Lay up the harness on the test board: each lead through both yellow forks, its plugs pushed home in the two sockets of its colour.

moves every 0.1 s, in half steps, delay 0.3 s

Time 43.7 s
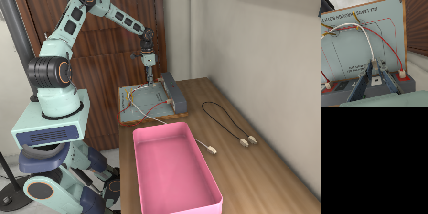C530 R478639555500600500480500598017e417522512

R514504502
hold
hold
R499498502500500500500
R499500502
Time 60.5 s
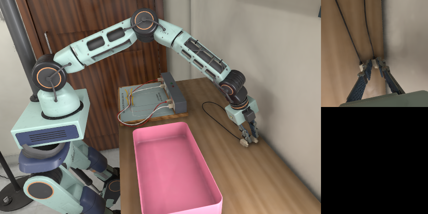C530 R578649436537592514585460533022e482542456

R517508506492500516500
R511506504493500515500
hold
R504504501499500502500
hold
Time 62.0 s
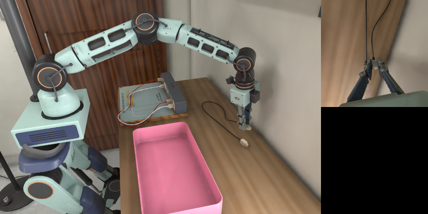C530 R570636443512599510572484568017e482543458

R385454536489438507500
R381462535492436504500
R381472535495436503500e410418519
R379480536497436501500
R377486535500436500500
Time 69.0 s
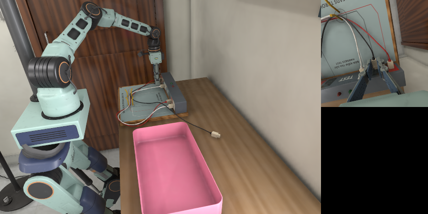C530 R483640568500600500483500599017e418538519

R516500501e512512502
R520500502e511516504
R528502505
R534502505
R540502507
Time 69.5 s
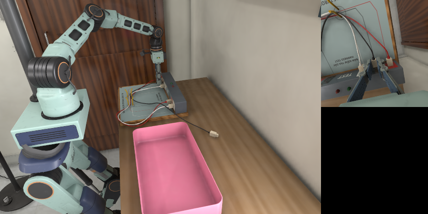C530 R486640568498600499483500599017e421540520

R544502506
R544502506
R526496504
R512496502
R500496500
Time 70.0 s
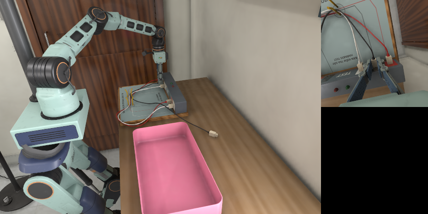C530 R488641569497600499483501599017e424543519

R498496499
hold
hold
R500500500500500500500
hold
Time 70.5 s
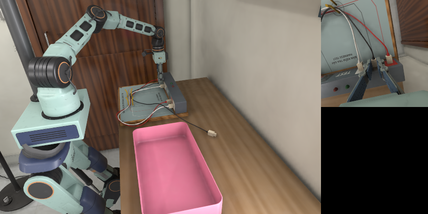C530 R488641569500600500483500599017e422541520

hold
hold
R498498499500500500512
hold
R498496499
hold
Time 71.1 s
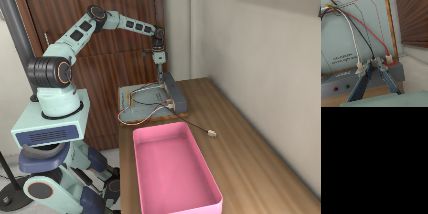C530 R488641569500600500483500599019e422541520

R500498500
R498494499
R494476498500496500500
R485442493501488498500
R475426481501470498500
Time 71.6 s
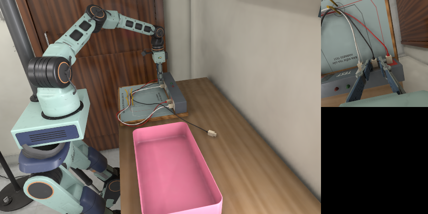C530 R488640569500600500483500599029e422541519

R464440467498440499500
R459466457497418501487e464436474
R457484452497410501500
R459492451498408499500
R461494453498408499500
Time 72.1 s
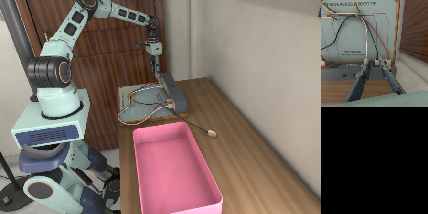C530 R481626562500600500445500584027e414524514

R459496453497410501500e489448463
R456496450497408501500e490450459
R454498447497410501500e492450453
R453502445497410501500e495450450
R450506441499414502500e495452450
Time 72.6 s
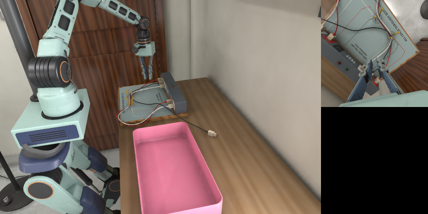C530 R469624549501600500401501514016e409508503

R448510441499424502500
R450514446498438499500
R461514458498456499500
R474512470499474502500
R488506486499490502500
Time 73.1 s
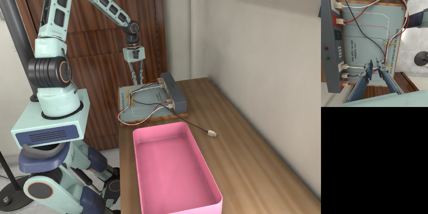C530 R456626533501600500418501443016e408496490

hold
hold
hold
hold
hold
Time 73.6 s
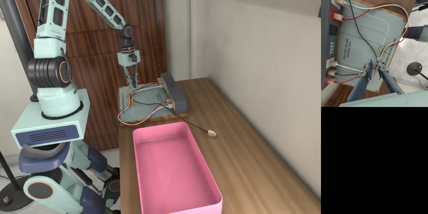C530 R452628529500600500425501434016e408494487

R502500501
hold
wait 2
R499520496500506500497
R497540491500514500500
R497558491500514500500
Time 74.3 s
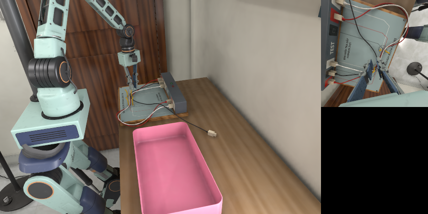C530 R453628529500600500425500434016e408494487

R496562494500510500500
R499558497e514532534
R500548500
R500532500
R500518500
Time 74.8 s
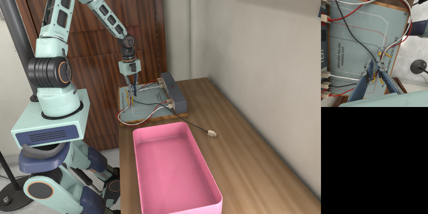C530 R452640528500600500419500442013e411499493

R500508500
hold
hold
hold
R500498500500500500487
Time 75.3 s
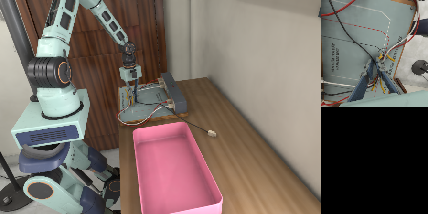C530 R452647528500600500419500442013e414504498

hold
R500500500
hold
hold
hold
hold
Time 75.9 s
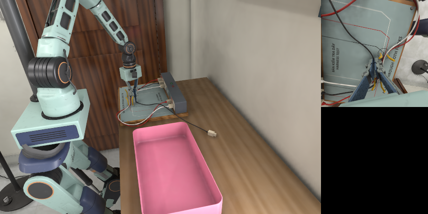C530 R452647528500600500419500442003e414504498

hold
R497488501486502491500
R494474504470504482500
R487460506452512472500e382544552
R485452506444522465500
R484456505452544472500
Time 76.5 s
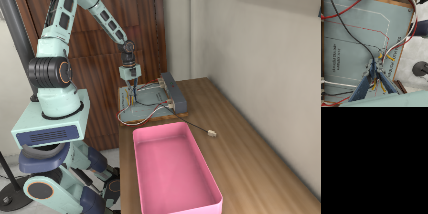C530 R452644528506599490418499443003e405506501

R480472502467566485500
R484488499483572494500
R484494499492566499500
R486498498497550501500e525518513
R492502498502534501500
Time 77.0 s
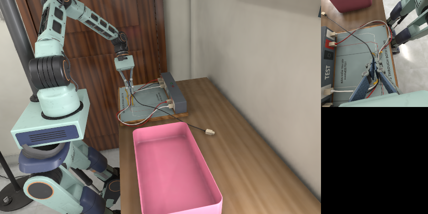C530 R447635529508587452401500484003e391522514

R496508499511516499500
R497514497524498497500
R499522496537486497500
R502528494545478498500
R506526496542472499500
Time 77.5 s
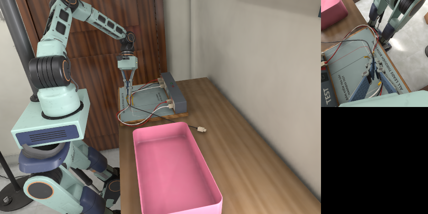C530 R445636529495589455401500510003e395523515

R505520497535472501500e526452458
R504514499525478502500
R503510499518486502500
R502504501510492501500
hold
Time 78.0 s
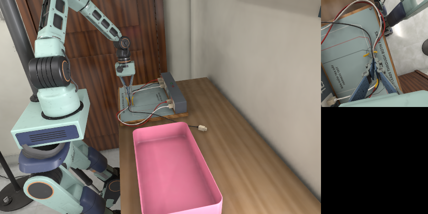C530 R446643527501600491401500487003e399506502

hold
hold
R501500498500500500512
hold
R500500500
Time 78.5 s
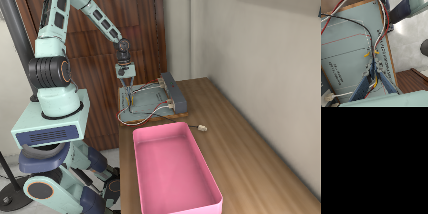C530 R446644527501600495401500483003e402504500

hold
R500498500
R500488500
R500474500
R500452500502500501500
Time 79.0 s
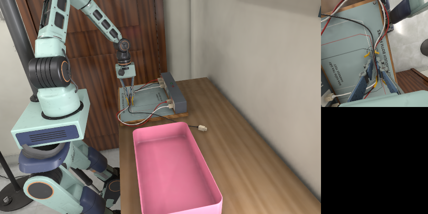C530 R446643527501600495401500483015e402504500

R505432497506504500500
R525410483508518496500
R550398464504536493500e484452434
R579426446501556490500e489476463
R598466433498570487500e502500501
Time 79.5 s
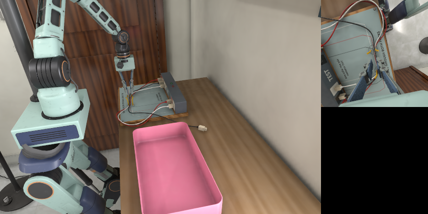C530 R448628526502600499401501489015e400495489

R606492427496576486500e512520529
R608498426492578485500
R610500422490580486500
R607502426489578488500
R607500426489576490500
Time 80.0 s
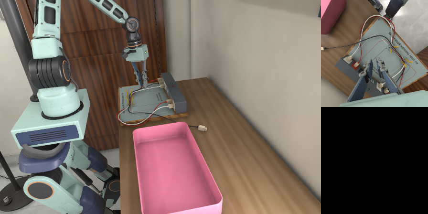C530 R474618509511599494414513549015e401495489

R607500426487576489500e567576566
R607500424486576491500e584586559
R604502427485576495500
R604502427484576497500
R607504426484576497500
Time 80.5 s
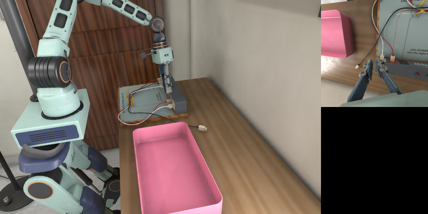C530 R503618489508596475470526592015e418513505

R604520427485574499500
R599540429487570500500
R578568443491552501500e620606436
R555582461496534501500
R532576481498518499500
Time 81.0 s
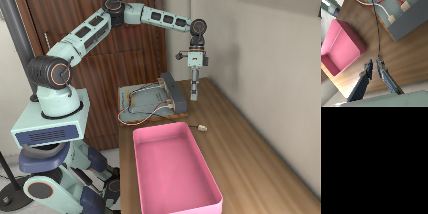C530 R528621471487592463529539587015e448534504

R517556493501508498500
R506530500
hold
hold
hold
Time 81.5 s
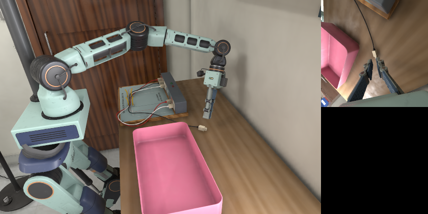C530 R539639463476590464549543576015e470556490

R484516503501498498500
R467532504
R469538505500498500500
R483536501500498500500
R494530500
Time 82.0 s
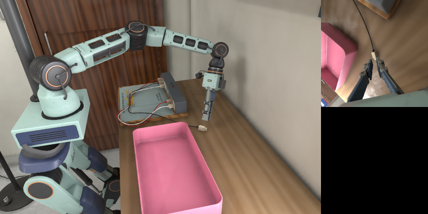C530 R536642464478591464548542577015e467555494

R497520501
R500512500
hold
hold
R499506497
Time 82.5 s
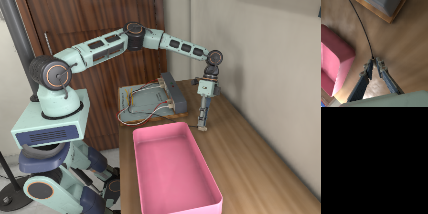C530 R533648464478591464548542577015e466557496

R497506495500500500506
R495506490505500497500e494494506
R492508487510500495500
R492510485516500490500
R490512484521500488495
R489512484526498483500
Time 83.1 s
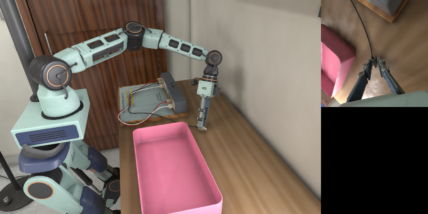C530 R533648463479592466548540578022e465557496

R488504479530500480500
R487508481534500480500
R492510487532500481500e503440465
R494508492518500489500
hold
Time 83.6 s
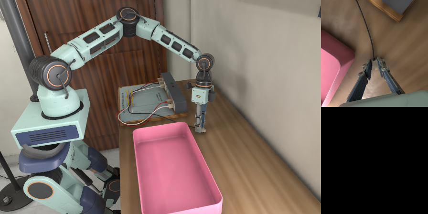C530 R530651458493599488552514584021e462543495

hold
hold
hold
R497496503500482500491
R492486506500460500491
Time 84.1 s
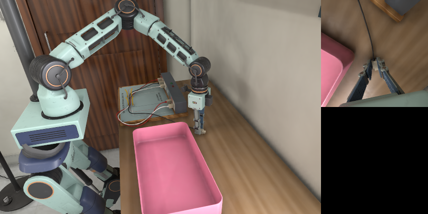C530 R529651457500600500552500585018e463534490

R487474508500440500491
R483468513500424500500e479460493
R480468517499414502500e477458494
R475470519499412502500e476456490
R472476522500412500500e474456489
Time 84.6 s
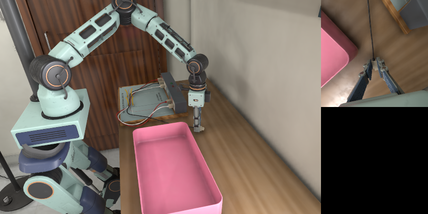C530 R526647458501600500513499599017e460527488

R466484527500416500500
R460486533499418502500
R450488538499428502500
R424482551500456500500
R400476560e416448519
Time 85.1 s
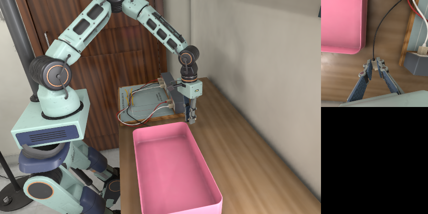C530 R519641464501600500444500583017e454518486

R390474571499504502500e403454527
R395478581499512502500e405464528
R410486595499520502500e410480531
R423494607499530502500e418498538
R439500617499538502500e426516547
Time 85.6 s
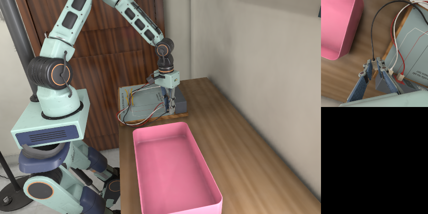C530 R492635482501600500427501568017e430502489

R458502621502546501500e436528553
R499506607502558501500
R540510589502564501500
R557520559502550501500
R551528531502530501500
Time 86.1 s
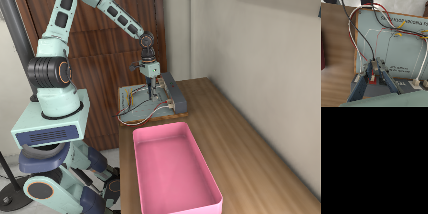C530 R479635512501600499458501591017e412508502

R535528514503514499500
R522522503503506499500
R511510499
hold
R502500501
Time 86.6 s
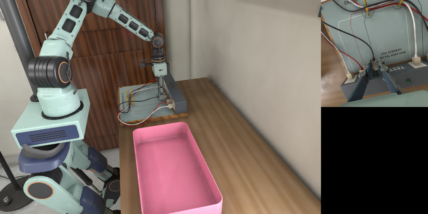C530 R489641521500600500483500599017e419520510

hold
hold
hold
hold
hold
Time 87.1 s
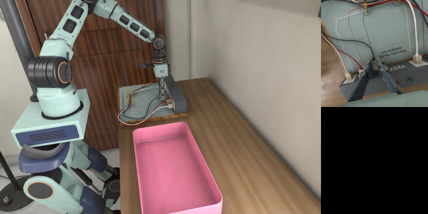C530 R490641521500600500484500599017e420520510

R506500500
R513500500e504510506
R516500501
R514500502
R516500501
R518500502
R522500503
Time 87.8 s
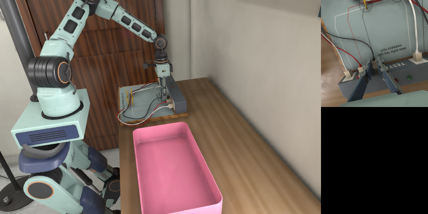C530 R493641521500600500484500599017e421521510

R526500504
R530500504
R528500503
hold
R526500504
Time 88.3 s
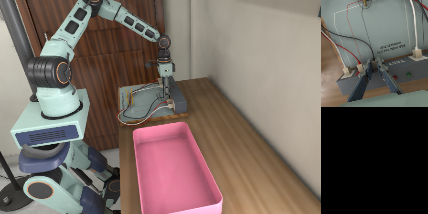C530 R495641522498600500483500599017e424523511

R514500502
R503500499
R501500498
R501500498
hold
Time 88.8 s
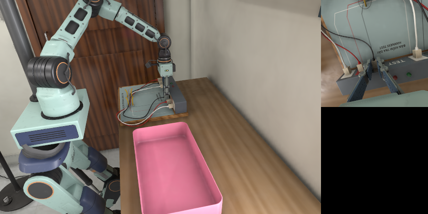C530 R495641522499600500483500599017e424523510

hold
R501500498499500497512
hold
R500500500500500500500
hold
R499496502
